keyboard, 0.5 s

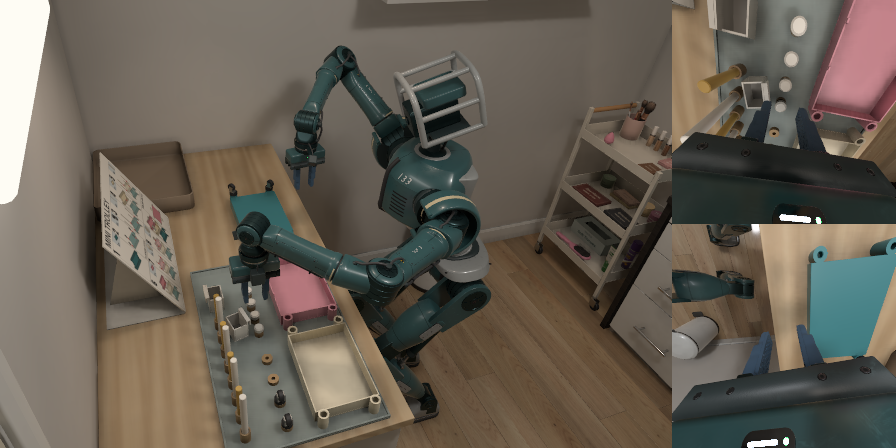R -40 900 1353, -1 100 0, -88 -1 -47, 36. L -135 934 902, -1 100 0, 95 1 32, 36. Base. Camera 1049, 4 61 79, 100 -7 0

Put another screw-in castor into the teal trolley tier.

L> d37 f3 s104
